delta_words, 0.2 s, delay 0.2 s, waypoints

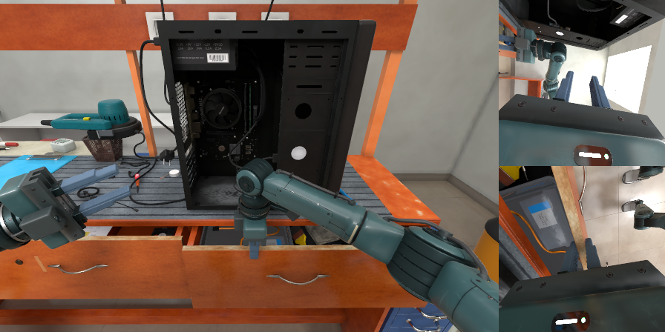R 11 450 400, 0 100 0, 0 0 -100, 15. L -212 200 313, 87 -20 44, -18 -98 -9, 32. Base. Head 0 29. Camera 1360, 0 48 88, 100 0 0

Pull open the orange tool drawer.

R near 40 tipaway 0 close 2 L away 1 B500500500 E500499
